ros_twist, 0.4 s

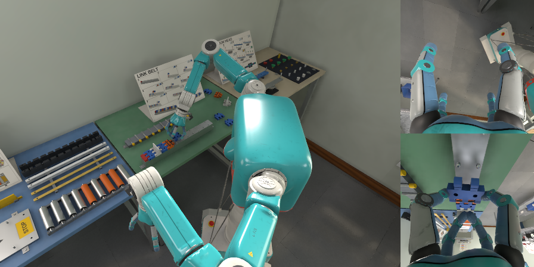R 428 -164 105, 33 36 -87, -14 93 33, 39, tips 0 -47 123, 39 0 123, 0 5 113, -6 0 113. L 368 363 251, 0 0 -100, 27 -96 0, 126, tips 0 73 123, 73 0 123, 0 -73 123, -73 0 123. Base. Camera 214 666 951, 6 -71 -70, -99 -10 2

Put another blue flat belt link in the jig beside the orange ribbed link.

right_twist: {linear: {x: 0.004, y: 0.007, z: -0.007}, angular: {x: -0.02, y: 0.01, z: 0.00}}
right_gripper: {position: 0.024}
right_thumb: {thumb_x: 0.000, thumb_y: 0.000, thumb_z: 0.000}
right_index: {index_x: 0.000, index_y: 0.000, index_z: 0.000}
right_middle: {middle_x: 0.000, middle_y: 0.000, middle_z: 0.000}
right_ring: {ring_x: 0.000, ring_y: 0.000, ring_z: 0.000}
left_twist: {linear: {x: 0.000, y: 0.000, z: 0.000}, angular: {x: 0.00, y: 0.00, z: 0.00}}
left_gripper: {position: 0.126}
left_thumb: {thumb_x: 0.000, thumb_y: 0.000, thumb_z: 0.000}
left_index: {index_x: 0.000, index_y: 0.000, index_z: 0.000}
left_middle: {middle_x: 0.000, middle_y: 0.000, middle_z: 0.000}
left_ring: {ring_x: 0.000, ring_y: 0.000, ring_z: 0.000}
cmd_vel: {linear: {x: 0.000, y: 0.000}, angular: {z: 0.000}}
